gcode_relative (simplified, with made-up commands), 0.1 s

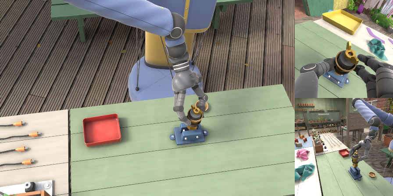R 714 90 176, 70 34 -63, 59 -78 22, 44, tips 0 -28 177, 15 49 178, -15 28 179. Camera 1254 -59 1171, -52 -3 -86, -8 100 1

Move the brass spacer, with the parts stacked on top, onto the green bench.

G91 G1 X0.0 Y0.0 Z0.0 A0.0 B0.0 C0.0 S29.2
M100 (thumb) 0.0 -0.5 -0.9
